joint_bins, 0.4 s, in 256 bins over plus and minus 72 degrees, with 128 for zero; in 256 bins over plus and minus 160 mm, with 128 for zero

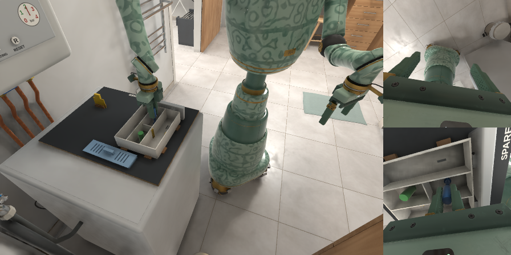R joints 69 113 -131 108 83 -32 145, 62 -568 75, 1 -1 -100, -68 73 -1, 16. L joints 28 -7 -36 85 65 -141 93, 411 17 111, 0 0 -100, 0 -100 0, 110. Torso joints 487. Base. Camera 671 -696 608, -63 31 -71, 44 90 0

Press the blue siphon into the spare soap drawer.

128 125 125 126 128 130 128 0 128 128 128 128 128 128 128 255 128 128 128 128
